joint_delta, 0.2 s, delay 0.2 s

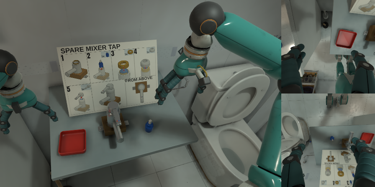R joints 163 67 -88 93 132 -110 -25, 414 -143 1157, 0 0 -100, -1 100 0, 124, tips 0 -71 146, 12 70 147, -12 70 147. L joints 152 83 -104 90 -63 98 -54, 520 307 1027, 0 0 -100, -1 -100 0, 124, tips 0 71 146, 12 -70 147, -12 -70 147. Torso joints 348. Camera 77 139 1583, 63 -28 -73, -32 -94 9

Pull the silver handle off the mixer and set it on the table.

R493499511499497495503469t500514500i500481500m500481500 L473418513477511463544468t500486500i500519500m500519500
